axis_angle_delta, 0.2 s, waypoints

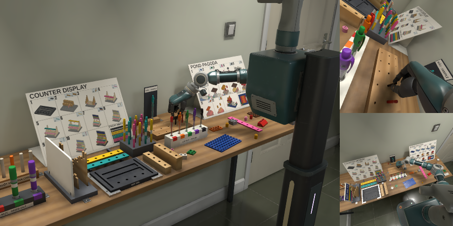R 618 -15 65, 11 1 -99, 41 91 5, 0, tips 15 38 125, 16 56 126, 7 44 74, -10 41 66, -21 39 59. Base. Camera -709 1152 785, 71 -60 -37, -64 -77 4

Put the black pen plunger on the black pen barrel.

position: 0.0 0.0 0.3; rotation: -0.50 0.86 -0.14 0.3; thumb: 0.0 0.2 -0.1; index: 0.0 -0.2 -0.1; middle: -0.1 0.0 -0.2; ring: 0.0 0.0 -0.2; little: 0.0 0.0 -0.1
base: 0.0 -0.1 0.0
